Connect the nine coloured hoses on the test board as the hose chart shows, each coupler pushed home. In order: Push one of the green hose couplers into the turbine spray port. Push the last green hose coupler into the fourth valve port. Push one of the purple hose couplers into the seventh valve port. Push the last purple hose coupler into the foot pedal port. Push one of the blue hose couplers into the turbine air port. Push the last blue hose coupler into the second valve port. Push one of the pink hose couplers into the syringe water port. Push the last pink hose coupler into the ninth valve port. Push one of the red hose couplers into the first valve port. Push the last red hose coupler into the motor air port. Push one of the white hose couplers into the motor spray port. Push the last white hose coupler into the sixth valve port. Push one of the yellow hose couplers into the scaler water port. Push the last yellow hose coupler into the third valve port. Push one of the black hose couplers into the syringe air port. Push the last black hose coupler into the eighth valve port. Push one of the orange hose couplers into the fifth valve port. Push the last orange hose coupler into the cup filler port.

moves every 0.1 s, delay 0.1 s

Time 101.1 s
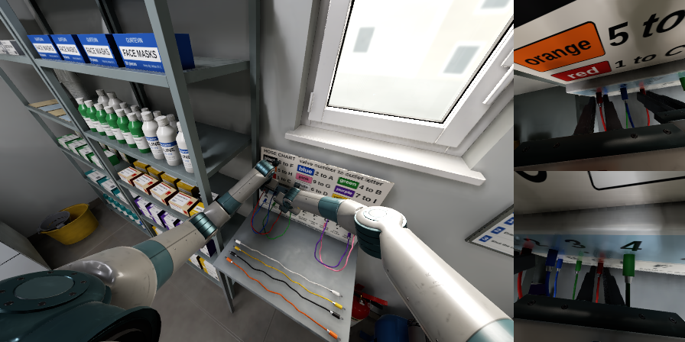C538 R535692409495587549583530454018e575593309 L510670423504589545585520452019e450629332

R500478482 L498494491
R500465475 L498490490
R501455471 L499486490
R501450468 L500484491
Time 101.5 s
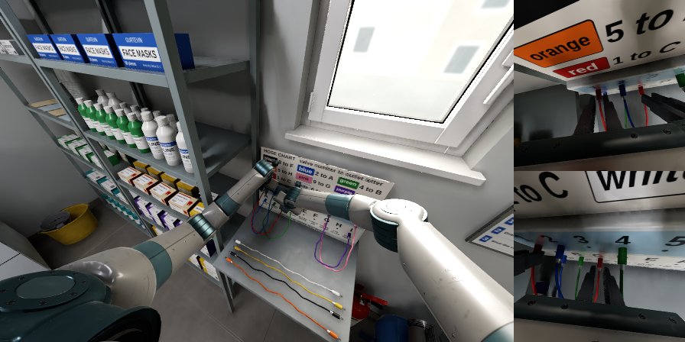C538 R535684403496587550583531454018e583587310 L509668421504589545585520452019e449630332

R504453464499502501500 L498486488499498499500
R508459460499505501504 L494489484499495497504
R516473453499511501500 L487495476499489493500
R523487445499517501500 L481501467498483489500
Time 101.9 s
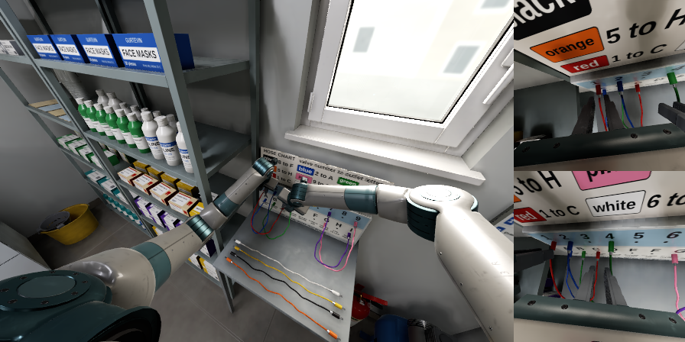C538 R537668391497587550581531451022e597574308 L508664416504590544588518455023e447630331

R529499438499522501500 L475507460497478486500
R533505435499525501500 L472510457497475485500
R535508433499526501500 L471511456497474484500
R536509433499527501500 L471512455497473484500
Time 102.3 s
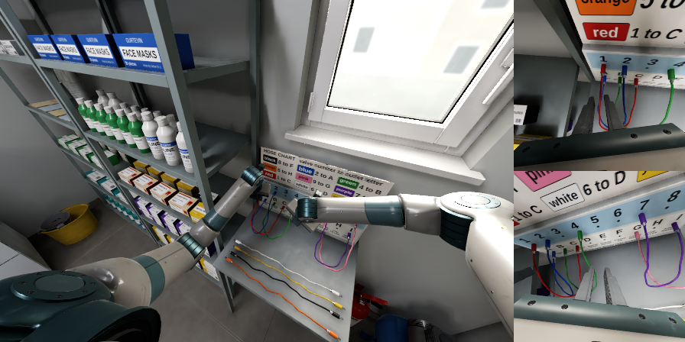C538 R547668370508587549565532431022e609573303 L500666403508590543598501480023e441640320

R536510432499527501500 L471512455497473483500
R535510432499528501505e524520478 L471512455497473483504
R535511434499528501500e521521478 L471513457497473485500
R533513437498528501497e518521479 L473515460496473487500
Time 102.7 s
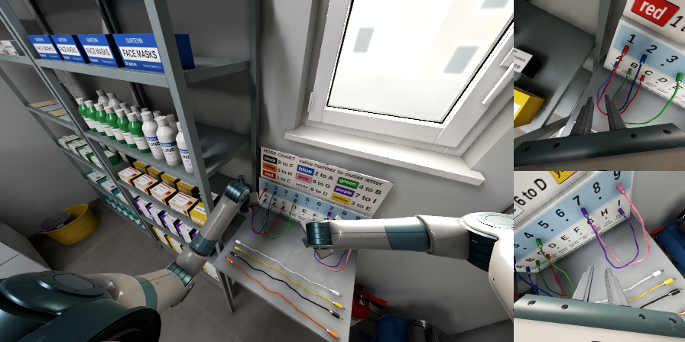C538 R560671347522588543539533414027e619580295 L489670388513589544597479513027e436652302

R531519444496528500500 L476520467496472492500
R528525454493528499500 L481526475496471499497
R525532463490528499500 L484532481496471505500
R523536470489529498500 L487535486495471509500
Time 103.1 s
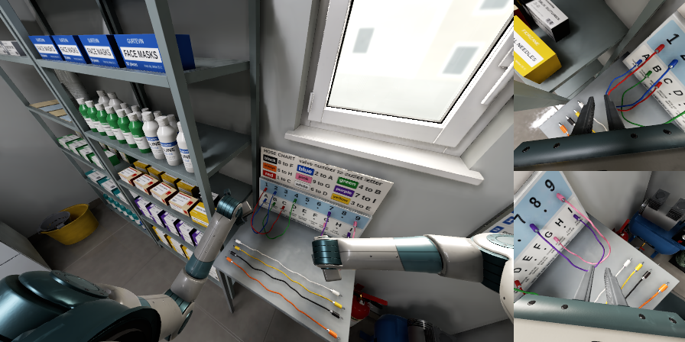C538 R571678329534590529507528404024e625588289 L481678377506590543585473546024e438658285

R521537472488529498500 L488537487495470510500
R519536473488528499500 L489536487495470511500e533501496
R517534474489527499500 L489534487495472511500
R515532476490524499500 L490531487496475510503
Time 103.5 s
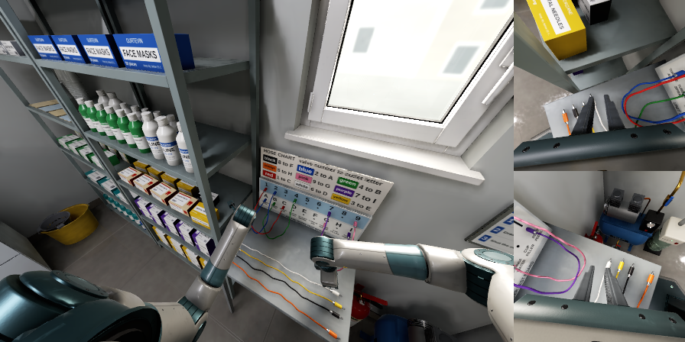C538 R578691319541591502473514405024e623597285 L477692372480592535565485575024e449660280

R511526481492519499500 L493525489497481507500
R507518488495512500500 L495518493498487505500
R503510494498506500500 L497510497499493502496
R501505497 L499505498
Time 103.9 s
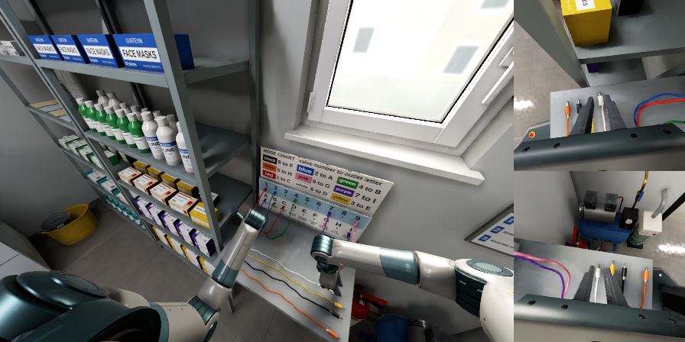C538 R582700313540590485453506412024e621604283 L474700369466591525547494588027e457660280

hold
hold
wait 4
R499500499
R498500500
